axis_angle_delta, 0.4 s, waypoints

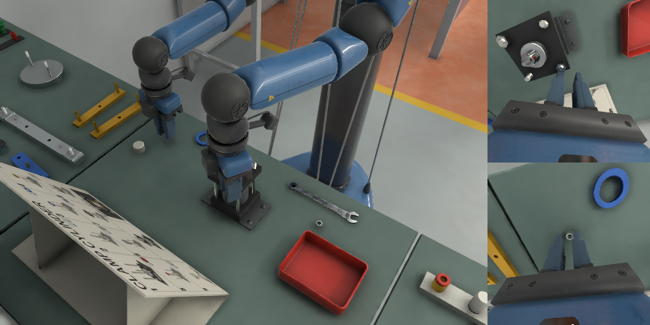R 490 -222 887, 0 0 -100, 1 100 0, 18. L 600 72 980, 0 0 -100, 49 87 0, 18. Base. Camera 977 390 1599, -54 -41 -74, -59 80 -1

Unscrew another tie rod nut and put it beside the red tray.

right position: 0.0 0.1 0.0; rotation: -0.98 0.19 0.06 0.1
left position: -2.5 2.2 0.0; rotation: 0.40 -0.31 -0.86 0.2
base: 0.0 0.0 0.1
